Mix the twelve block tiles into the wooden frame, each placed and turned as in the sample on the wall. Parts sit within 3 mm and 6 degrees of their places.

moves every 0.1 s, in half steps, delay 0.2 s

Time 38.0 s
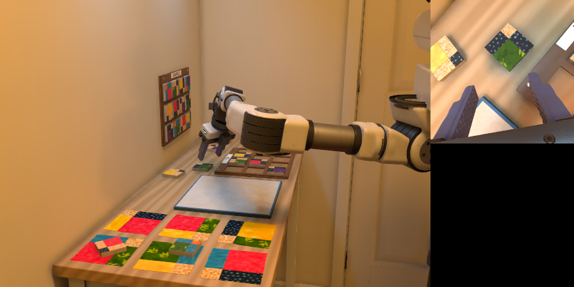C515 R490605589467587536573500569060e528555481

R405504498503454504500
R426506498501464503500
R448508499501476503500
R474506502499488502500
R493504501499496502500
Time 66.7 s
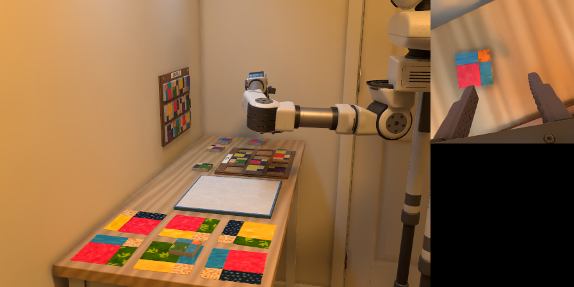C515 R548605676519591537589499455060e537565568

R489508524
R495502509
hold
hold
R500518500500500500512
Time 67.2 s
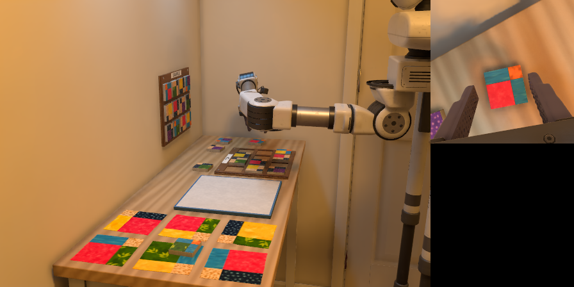C515 R544607684521591536587500451060e538566574

R501536498
R501546498
R500542500
R500532500
R500520500
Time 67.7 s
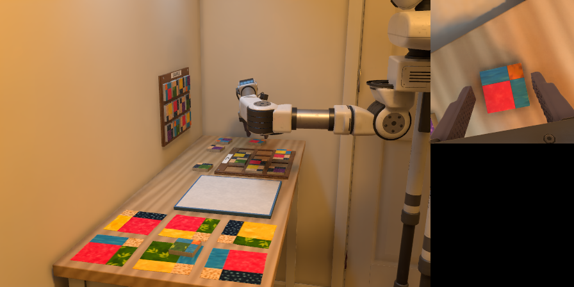C515 R544616684521591536587500451072e538570573

R500510500
hold
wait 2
R500500500500500500460
R500500500500500500460
R500500500500500500460
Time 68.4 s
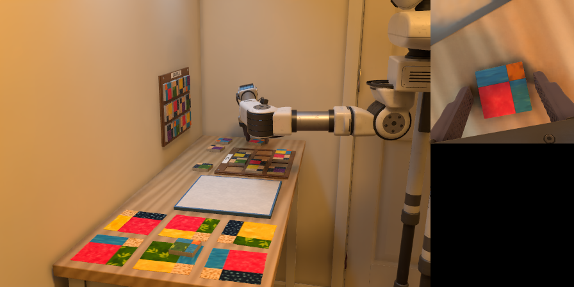C515 R544618684521591536587500451072e538571573

R500500500500500500460
R500500500500500500460
R500500500500500500490
R500492500500500500490
R501478498500500500490
R498462492500492500500
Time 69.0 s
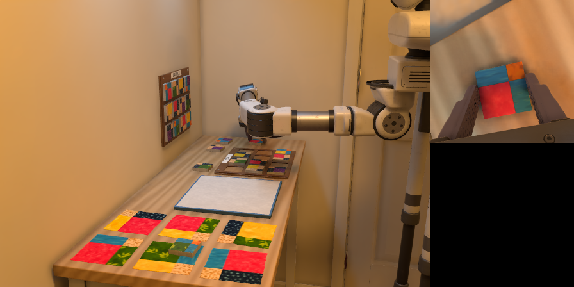C515 R544617684521591536587500451054e538571573

R492452482500478500500
R485454469500462500500
R480466457501448498500e496472441
R477482451501440498500e498476437
R476494448500438500500e501478441
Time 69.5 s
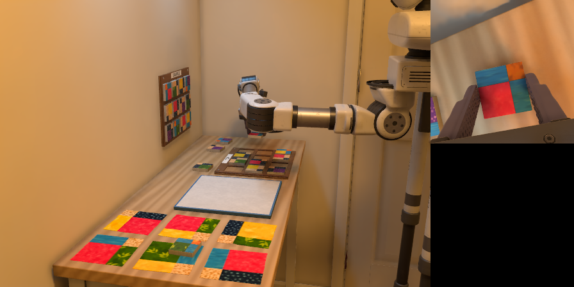C515 R542608679513591540595500469054e537564565

R474498447500436500500
R475500445500434500500
R476500444500434500500
R476500444500436500500
R476500444500436500500
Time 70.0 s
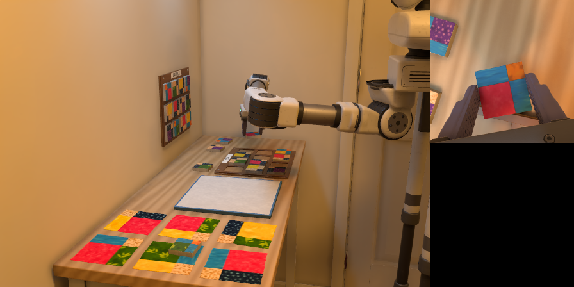C515 R536606665489591541596500527054e538557551

R477500442500434500500
R478500440500434500500
R478500440500434500500
R478500440500436500500
R478500440500436500500
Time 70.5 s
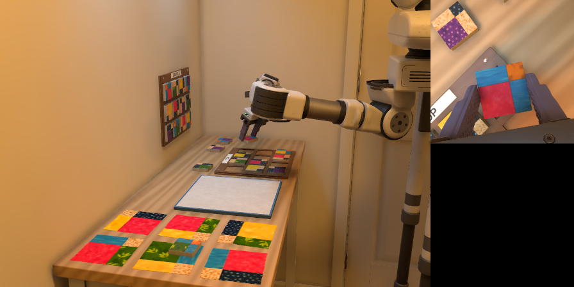C515 R530606649467590527564500577054e540550544

R479500438500434500500
R481500439500434500500
R481500439500436500500
R481500439500436500500
R484500438500434500500
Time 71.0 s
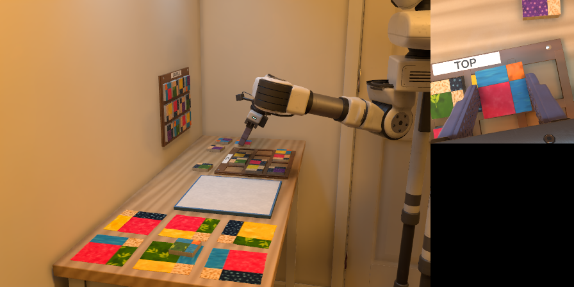C515 R524606631457590502504500600054e542546541

R485500439500434500500
R485500439500436500500
R485500439500436500500
R485500439500434500500
R487502440500434500500
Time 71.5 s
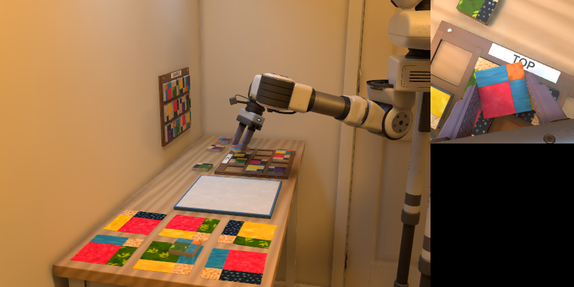C515 R521606617463591480452500588054e543544539

R488504443500438500500e509480487
R489508446500440500500e510476490
R490510451500444500500
R493516459500454500500
R494518469500466500500
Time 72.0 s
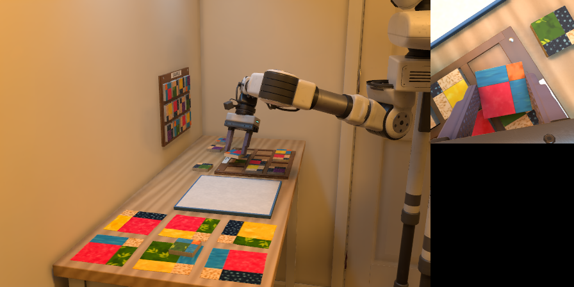C515 R517607600482590461409500542054e544541536

R495520479500478500500
R497516489500488500500
hold
hold
hold
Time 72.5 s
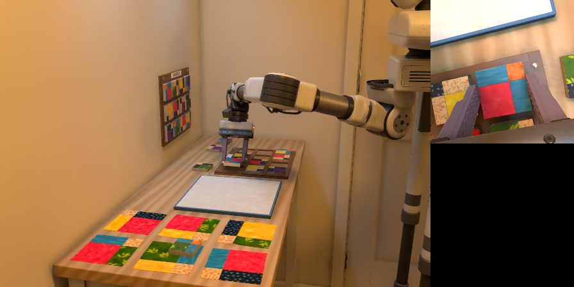C515 R517612595490590458403500524054e544543534

R502504501
R504510502
R504518502
R502522501
R500518500
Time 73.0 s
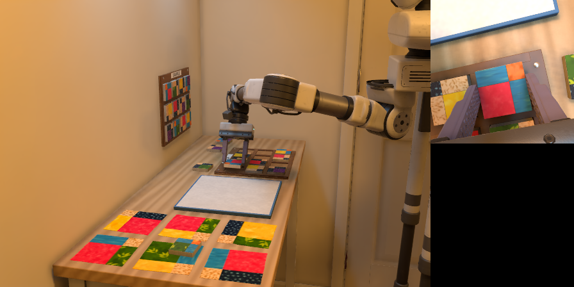C515 R517614595490590458403500525054e544544534

R500510500
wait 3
R500500500500500500510
R500500500500498500506
hold
R500500500500500500500
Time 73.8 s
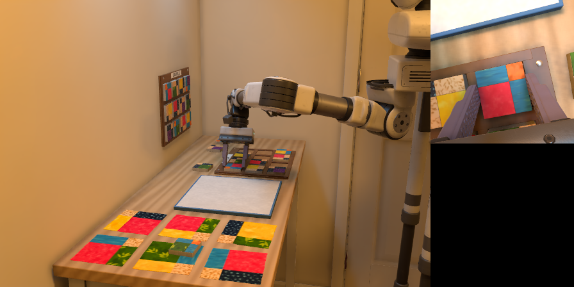C515 R517616595490590459403500525054e543546534

hold
hold
R500492500
R500478500
R498464487
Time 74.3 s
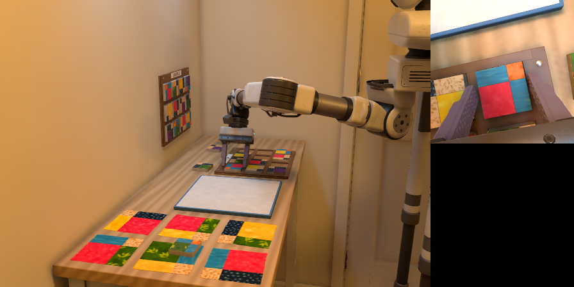C515 R517615596490590458403500524060e544545534

R491456463
R483458431
R476468402500502500500
R469480382
R467492372e555496409
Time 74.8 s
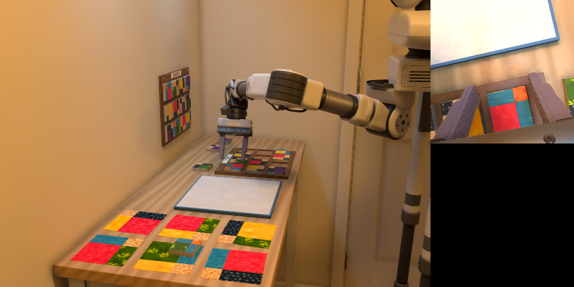C515 R513605579489591459403500525060e550539523

R467498370498502499500e557504413
R468500368e560502421
R466498367499502502500e559504430
R465498369499502502500
R467500370
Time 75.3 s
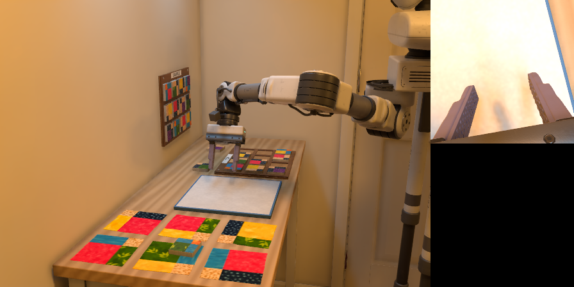C515 R506605548489590459404500527060e566539501

R467500370
R468500368500502500500
R468500368
R468500368497502501500
R467498370497502501500
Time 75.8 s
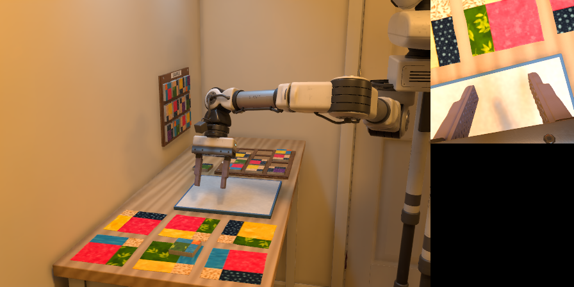C515 R497605512488591460404500528060e579541489

R467498370
R467500370499502502500
R468502380
R472504398500502500500
R478506419
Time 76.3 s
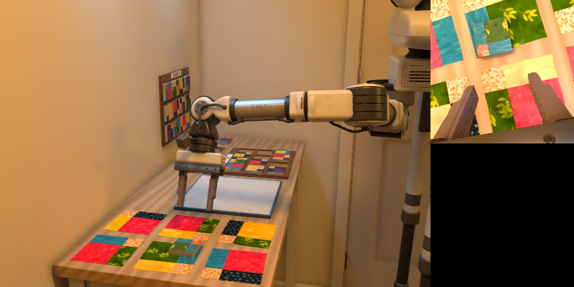C515 R489605478488590459404500529060e584545484

R483508440
R487506465
R494504485
hold
hold
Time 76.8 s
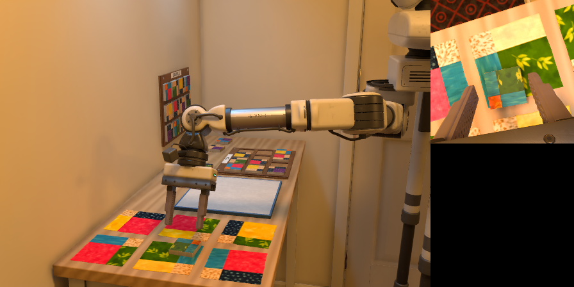C515 R486607464487591459405500530060e582548484

hold
R501516503499502502512
R503534504
R504544502
R502542501
R500534500
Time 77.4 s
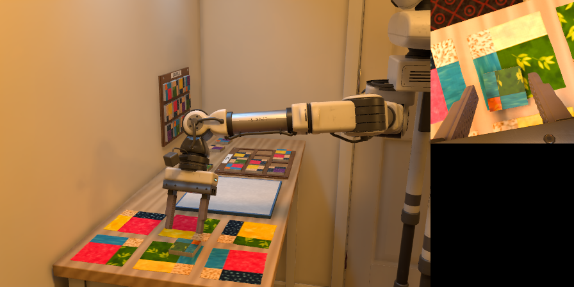C515 R486611464486590459405500531070e583551483

R500524500
R500512500
hold
hold
hold
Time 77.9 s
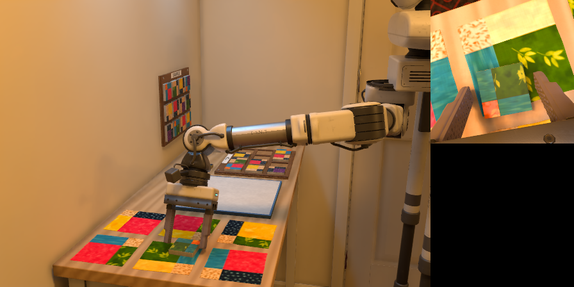C515 R486618464486590459405500531072e583553483

R499500502500500500460
R499500502500500500460
R500500500500500500460
hold
R500500500500500500460
R500500500500500500490
R500492500500500500490
R502476501500500500490
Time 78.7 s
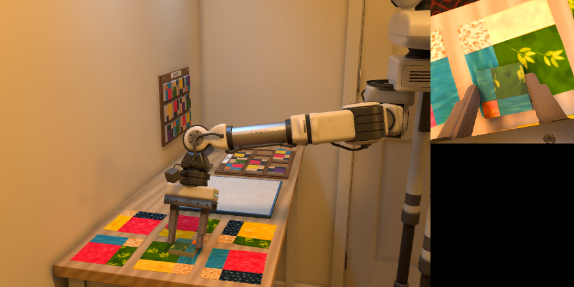C515 R486618464486590459405500531054e583553483

R505462512500508500500
R511454534501522498500
R522456555499538497500
R530466578500550500500
R535482590500558500500
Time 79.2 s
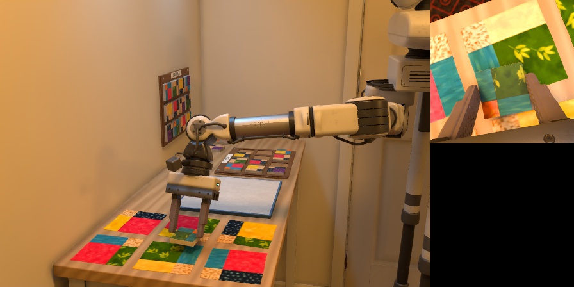C515 R488609469482590461409500541054e588548482

R536494595501562498500
R538500596501564498500
R542502598501564498500
R543502601501562498500
R543504601501562498500
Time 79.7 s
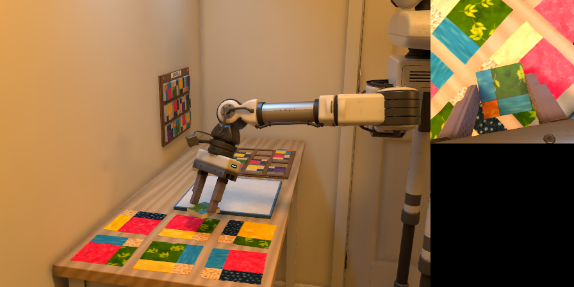C515 R497606493464590475443500582054e603545477

R543504601501564498500
R546502603503564499500
R549502602501562498500
R549502602500562500500
R549502602501564498500
